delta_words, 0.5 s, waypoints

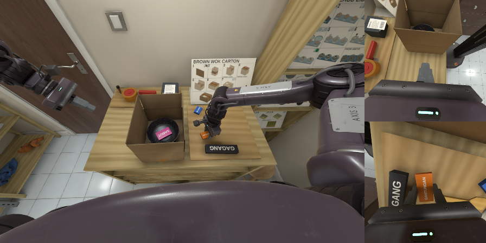R 150 625 332, 0 100 0, -32 0 95, 39. L -373 384 323, 58 82 2, 3 0 -100, 0. Base. Head -6 56. Camera 1489, 0 83 56, 100 0 0

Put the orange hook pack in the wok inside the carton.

R left 53 up 196 away 4 ccw 10 close 9 L near 1 tipaway 0 open 1 B500500500 E499500
